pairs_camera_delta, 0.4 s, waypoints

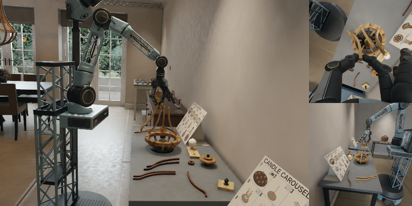R 24 -7 1681, -9 97 23, 87 -4 49, 5, tips 0 -16 176, 30 115 165, 0 13 178, -30 114 166. Base. Camera 674, 5 -98 -20

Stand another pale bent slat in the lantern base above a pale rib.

position x=+0 y=+2 z=+0 rotation rx=+0.0 ry=+0.1 rz=-0.2 grip=-5 thumb thumb_x=+0 thumb_y=+3 thumb_z=-2 index index_x=+0 index_y=+0 index_z=+0 middle middle_x=+0 middle_y=-6 middle_z=-2 ring ring_x=+0 ring_y=+1 ring_z=-1 | base forward=+0 left=+0 turn_left=+0.0
